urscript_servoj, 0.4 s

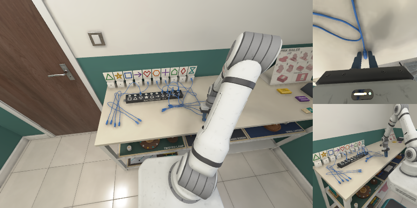R joints 32 34 117 -8 43 166, 397 -237 14, -26 5 -97, -19 -98 0, 19. Torso joints 519. Base. Camera 1 143 687, 64 -6 -76, -9 -100 0
servoj([0.5602, 0.6000, 2.0500, -0.1424, 0.7420, 2.8921])
rq_move(210)
set_torso([0.519])
set_base([0.000, 0.000, 0.0000])

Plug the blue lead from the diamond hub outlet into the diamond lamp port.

servoj([0.5619, 0.6053, 2.0520, -0.1398, 0.7291, 2.8883])
rq_move(254)
